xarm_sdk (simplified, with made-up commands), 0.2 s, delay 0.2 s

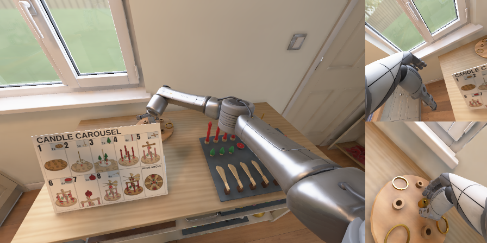R 772 60 825, 3 1 -100, 97 23 3, 38, tips 14 24 134, 26 78 135, 7 78 135, -11 44 71. L 455 482 1226, 0 -1 -100, -97 -26 0, 104, tips 9 10 133, 25 -112 135, 6 -113 135, -11 -113 131. Base. Camera 138 -11 1388, 74 -12 -66, -16 -99 0
right.set_servo_cartesian([771.6, 59.7, 825.4, 178.2, 0.0, 103.2])
right.set_gripper_position(310)
right.move_thumb(14.2, 23.9, 133.8)
right.move_index(25.7, 77.8, 135.4)
right.move_middle(6.6, 77.9, 135.1)
right.move_ring(-10.8, 43.8, 71.4)
left.set_servo_cartesian([454.9, 481.8, 1226.4, 180.0, -0.4, -74.9])
left.set_gripper_position(850)
left.move_thumb(8.8, 10.0, 133.1)
left.move_index(24.9, -112.4, 134.9)
left.move_middle(6.5, -112.6, 135.3)
left.move_ring(-11.3, -113.2, 131.3)
base.move(0.0, 0.0, 0.0)

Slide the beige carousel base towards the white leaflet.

right.set_servo_cartesian([771.6, 59.8, 823.2, 178.2, 0.0, 103.2])
right.set_gripper_position(275)
right.move_thumb(14.7, 26.4, 133.8)
right.move_index(25.7, 74.3, 135.4)
right.move_middle(6.6, 74.4, 135.1)
right.move_ring(-10.7, 43.9, 71.4)
left.set_servo_cartesian([454.8, 481.8, 1226.5, 180.0, -0.4, -74.9])
base.move(0.1, 0.1, 0.0)
